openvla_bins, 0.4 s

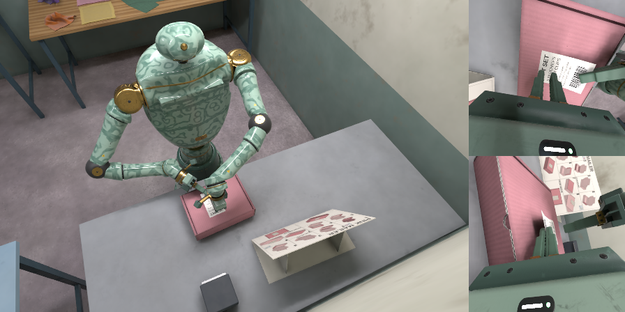R -123 170 1249, 83 56 0, 15 -22 -96, 0. L -79 218 1189, -5 56 83, -41 -77 49, 13. Base. Camera 2039, 1 -55 -84

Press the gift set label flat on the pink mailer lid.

128 128 128 128 128 128 5 124 140 145 131 133 125 29 128 128 128
